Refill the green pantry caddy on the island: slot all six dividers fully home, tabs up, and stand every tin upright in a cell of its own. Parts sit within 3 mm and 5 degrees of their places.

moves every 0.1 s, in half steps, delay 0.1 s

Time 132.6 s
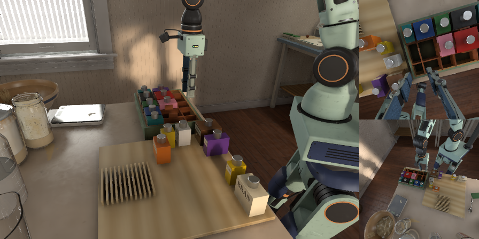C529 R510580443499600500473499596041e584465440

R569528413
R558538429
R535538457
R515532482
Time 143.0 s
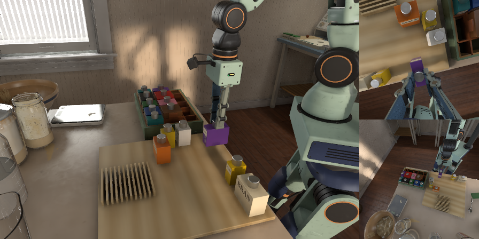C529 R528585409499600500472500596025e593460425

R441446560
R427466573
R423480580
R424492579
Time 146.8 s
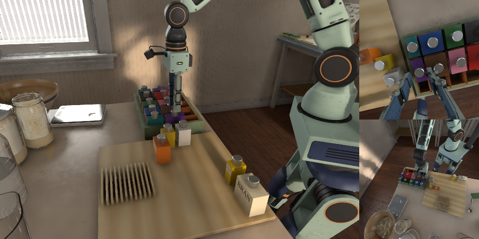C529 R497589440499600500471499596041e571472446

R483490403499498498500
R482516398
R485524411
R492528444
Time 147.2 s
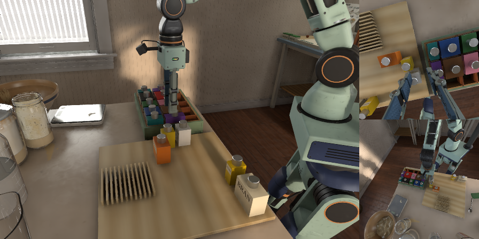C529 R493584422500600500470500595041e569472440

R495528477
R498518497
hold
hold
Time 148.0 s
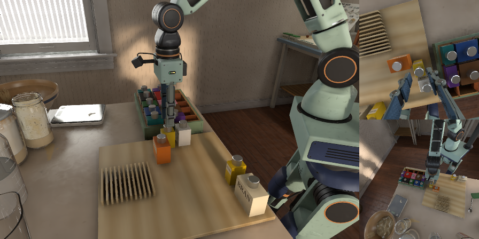C529 R492590415500600500470500595041e563474438

R500526500
R500518500
R498508501
R500502500
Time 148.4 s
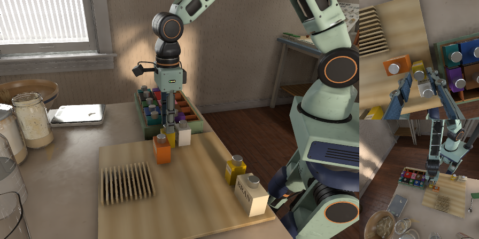C529 R492596415500600500470500595041e561476439

hold
R500500500500500500460
hold
hold
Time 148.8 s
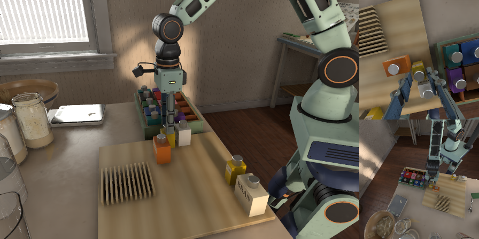C529 R492596415500600500470500595036e561476439

hold
hold
hold
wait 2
R500480500
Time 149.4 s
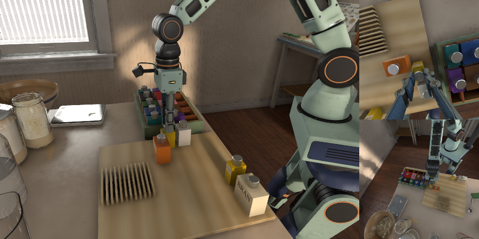C529 R492596415500600500470500595024e561476439

R500454500
R499422503
R502404511
R503412543
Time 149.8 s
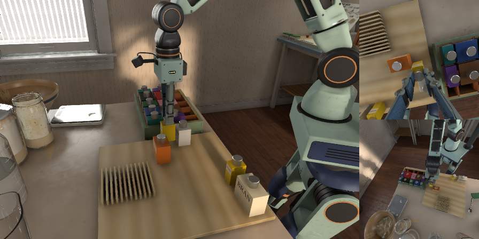C529 R492587415499600500470500595024e565473438

R503434578e539486521
R502458602
R503476613
R503486616
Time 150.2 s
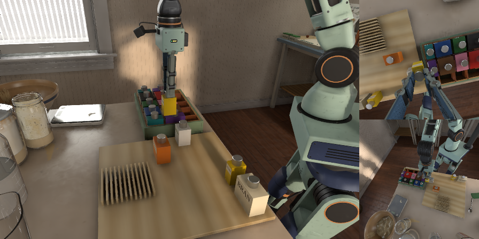C529 R493571430499600500470500595024e574469441

R505492615502502499500
R505496615
R503498616
R503500616
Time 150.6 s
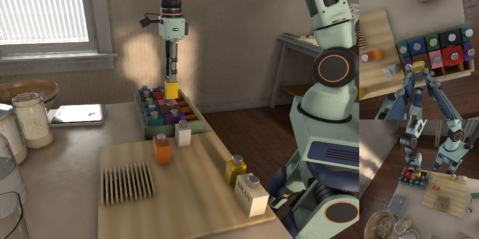C529 R493569455500600499471501596024e576471448

R504502617501502502500e500520547
R503500613e500524549
R503502613
R503510613
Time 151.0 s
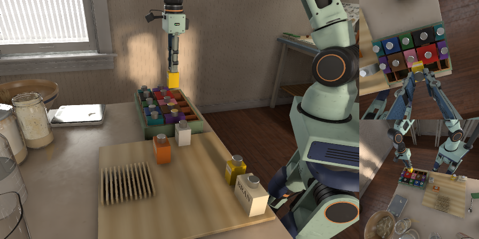C529 R494569480499600499472501596024e576475458

R504524606502502499500
R502550581
R500568547503500501500
R500560519
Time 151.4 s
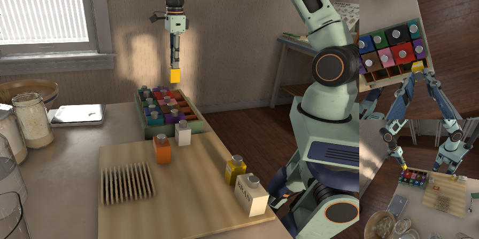C529 R495575502500600499473501596024e573483468

R499538503
R502518499
hold
hold
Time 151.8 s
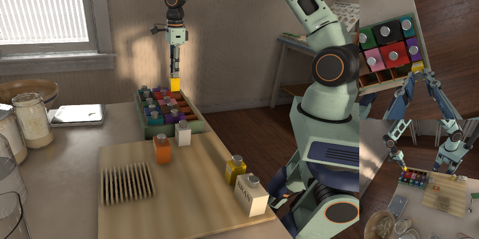C529 R495584504500600500472500596024e571486470

hold
R500506500
R500514500500498500500
R502526499
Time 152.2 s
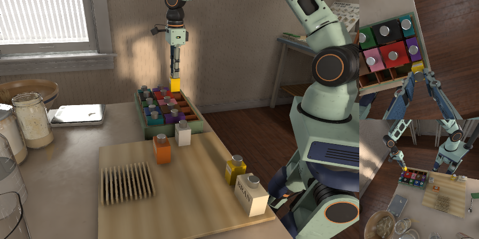C529 R495585504500600500472500596024e571486471

R502534499
R499540498
R499544498
R500534500
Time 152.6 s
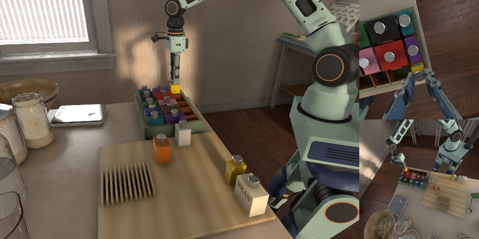C529 R495593504500600500472500596024e570488472

R500518500
R500506500
hold
hold
R500502500500500500516
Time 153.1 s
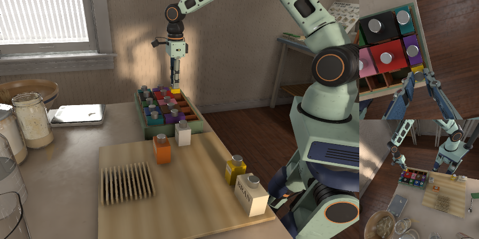C529 R495597504500600500472499596024e569490473

hold
hold
hold
hold
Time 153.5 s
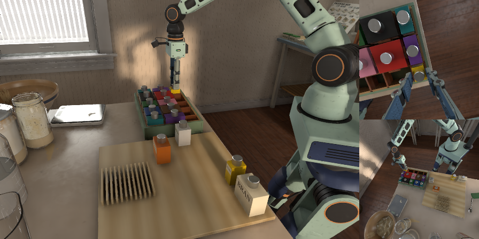C529 R495597504500600500472500596041e569490473

hold
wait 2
R500478500
R501452497e516484495
R508424479
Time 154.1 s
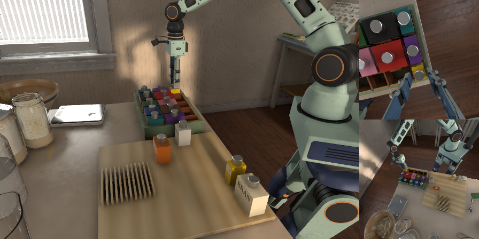C529 R495594504500600501472499596041e569489472

R517412455
R526426421
R534452395
R538472383
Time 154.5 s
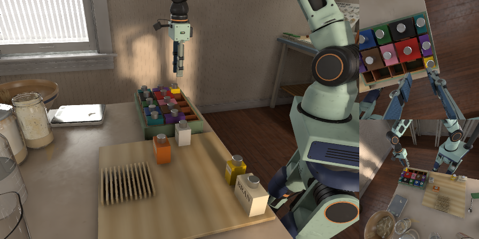C529 R499578492499600501472499596041e576479465

R541482379
R539492380
R540496377
R540498377
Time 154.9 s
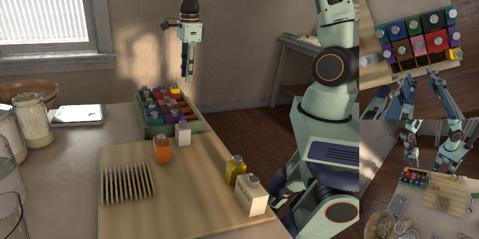C529 R508574465499600501472498596041e585467448

R539500380
R539502380497502499500
R539502380
R539502380
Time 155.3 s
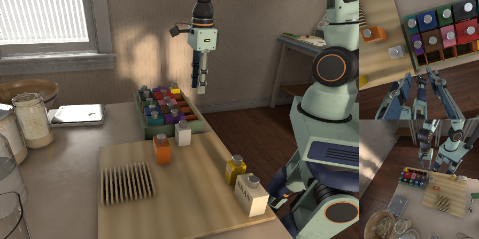C529 R517574439499600501472499596041e593461433

R541504379
R539504380
R538506378
R538508378
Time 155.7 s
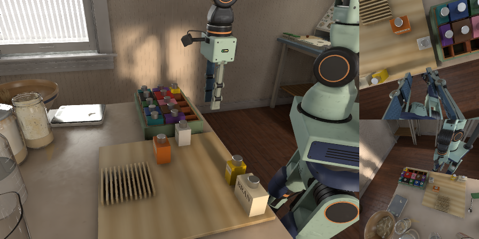C529 R526575413499600501472499596041e600459421

R538508378
R538510378
R539516380
R539522380e450506519
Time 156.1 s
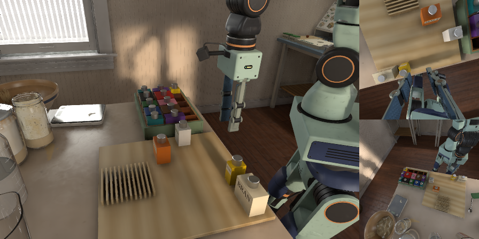C529 R534577386499600502472498596041e602459416

R536526382
R531534394
R528542408
R517540440
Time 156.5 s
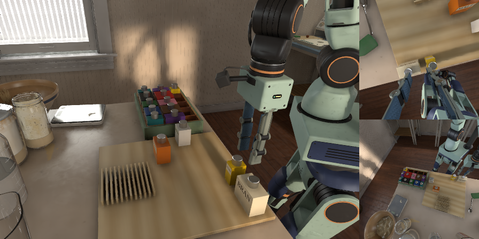C529 R542584363499600501472498596041e587461419

R507532472
R500518493
hold
hold
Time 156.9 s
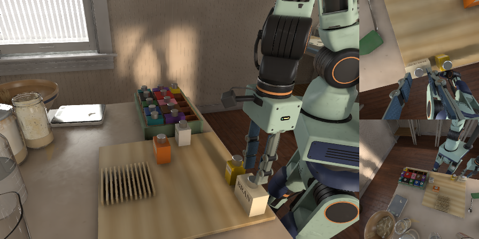C529 R544589357500600501472499596041e577465417

hold
R501512502497500499500
R503526501
R502530499
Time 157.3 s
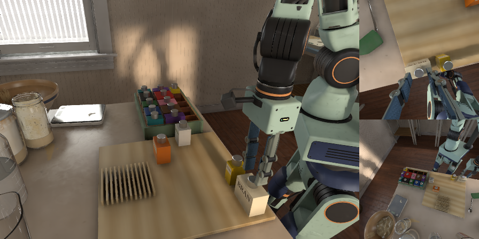C529 R544591357500600499472501596041e577465417

R500528500
R500518500
R500508500
R500502500
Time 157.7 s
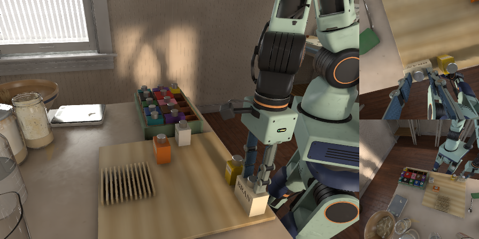C529 R544596357500600499472501596041e573467416

hold
hold
R500500500500500500460
hold
hold
